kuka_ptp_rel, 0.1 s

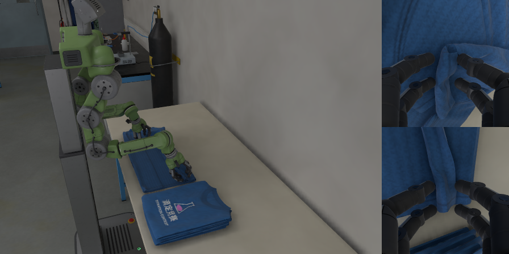R joints 17 -32 23 112 158 96 134, 395 -264 34, 40 0 -92, 92 -1 40, 24, tips 18 -20 147, 18 20 147, -18 20 147, -18 -20 147. L joints -24 -38 6 132 126 106 26, 294 199 39, 33 24 -91, 73 55 40, 27, tips 18 22 147, 18 -21 147, -18 -21 147, -18 21 147. Torso joints 761. Base. Camera -18 -1499 982, 31 84 -46, 94 -35 0

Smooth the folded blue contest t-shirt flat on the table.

R: PTP_REL {A1 -0.22, A2 0.10, A3 1.03, A4 0.01, A5 -1.70, A6 2.95, A7 -0.90}
R: GRIP(33.4)
R: SET_thumb({thumb_x 0.0, thumb_y -4.9, thumb_z 0.2})
R: SET_index({index_x 0.0, index_y 5.1, index_z 0.4})
R: SET_middle({middle_x 0.0, middle_y 6.0, middle_z 0.5})
R: SET_ring({ring_x 0.0, ring_y -5.1, ring_z 0.6})
L: PTP_REL {A1 0.18, A2 -0.04, A3 0.83, A4 0.36, A5 -0.52, A6 2.45, A7 -1.88}
L: GRIP(35.0)
L: SET_thumb({thumb_x 0.0, thumb_y 5.3, thumb_z 0.2})
L: SET_index({index_x 0.0, index_y -5.3, index_z 0.3})
L: SET_middle({middle_x 0.0, middle_y -5.3, middle_z 0.5})
L: SET_ring({ring_x 0.0, ring_y 5.3, ring_z 0.5})
